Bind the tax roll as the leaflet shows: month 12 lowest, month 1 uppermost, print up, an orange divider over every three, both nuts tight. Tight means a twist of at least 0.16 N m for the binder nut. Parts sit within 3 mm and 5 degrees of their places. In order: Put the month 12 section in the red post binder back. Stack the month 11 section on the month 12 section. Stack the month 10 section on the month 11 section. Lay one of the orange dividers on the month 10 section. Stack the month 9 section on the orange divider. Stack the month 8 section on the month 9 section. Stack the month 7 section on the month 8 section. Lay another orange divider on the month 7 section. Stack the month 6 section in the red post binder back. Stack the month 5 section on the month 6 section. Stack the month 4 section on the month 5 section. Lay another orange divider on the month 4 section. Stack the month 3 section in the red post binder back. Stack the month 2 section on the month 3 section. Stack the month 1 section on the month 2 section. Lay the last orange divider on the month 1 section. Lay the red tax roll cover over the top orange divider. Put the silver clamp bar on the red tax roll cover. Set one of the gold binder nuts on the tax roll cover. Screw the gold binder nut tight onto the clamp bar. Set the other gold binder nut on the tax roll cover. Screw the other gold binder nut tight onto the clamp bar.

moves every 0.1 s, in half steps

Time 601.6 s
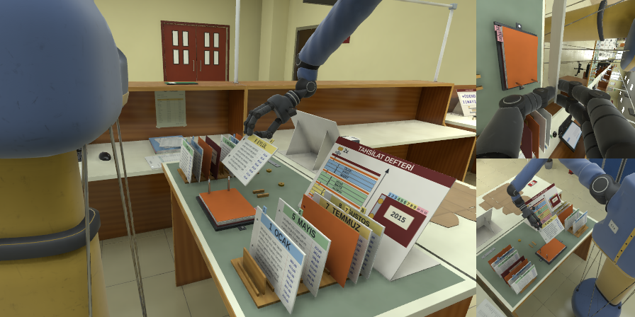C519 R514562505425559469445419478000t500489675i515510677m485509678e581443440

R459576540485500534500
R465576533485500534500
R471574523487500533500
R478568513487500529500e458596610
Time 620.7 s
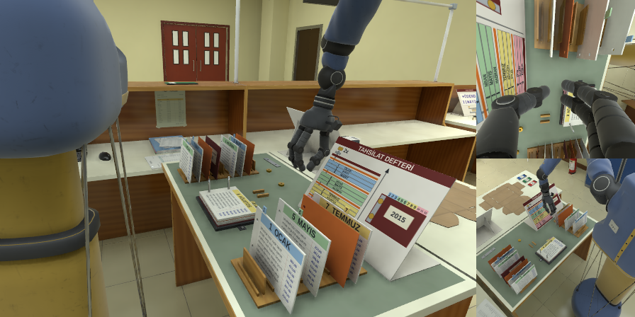C519 R555575459481598492409480463019t500478677i515520678m485520678e571412389

R539522407503502488500e477478449
R525538428502502490500
R509548455
R499548480
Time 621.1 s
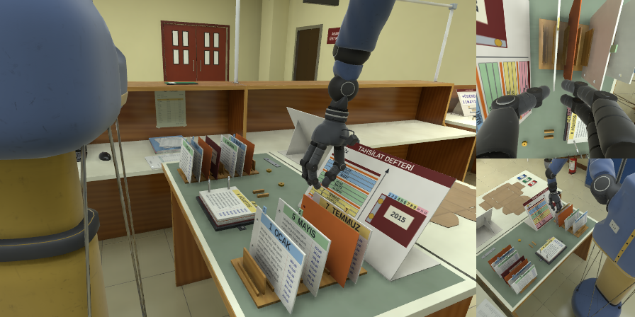C519 R562582443488599494408487463019t500478677i515520678m485520678e568410382

R496538495
R495520503
R496502500
hold
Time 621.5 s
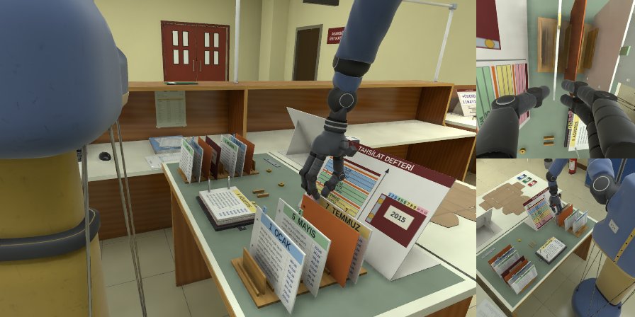C519 R562588443488599494408487463019t500478677i515520678m485520678e570412385

hold
hold
hold
R500500504
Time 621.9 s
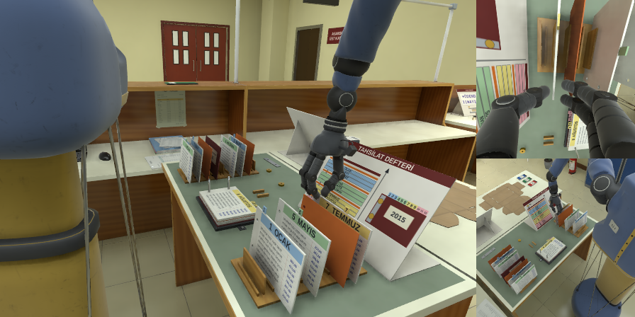C519 R561587443488599494408487463019t500478677i515520678m485520678e570412385

R501500506
hold
hold
hold
R497502499502500499500t500505500i500496500m500494500
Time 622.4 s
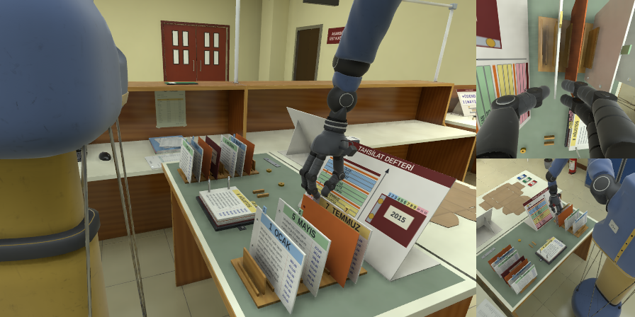C519 R562588443488599494408487463019t500478677i515520678m485520678e570412385

R497506499
R497508499502498499500t500505500i500496500m500494500
R497508499t500505500i500496500m500494500
R497508499t500505500i500496500m500494500e505514502
